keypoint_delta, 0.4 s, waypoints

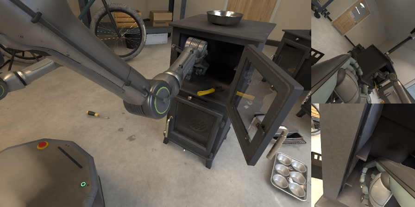R 189 409 797, -11 97 20, 60 -9 79, 0, tips 13 41 129, 30 63 129, 8 53 82, -12 49 74, -26 49 67. L -219 319 808, 81 0 -59, -59 -1 -81, 19, tips 20 -30 128, 20 -82 130, 7 -51 88, -12 -48 78, -26 -47 71. Camera 921, 2 59 81, 100 -3 0

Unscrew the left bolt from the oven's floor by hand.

R502502501495500494504499505t503495499i497509500m500500499r500500500l500500500 L501500500497501497502501504t500500500i500500500m500500500r500500499l500500499
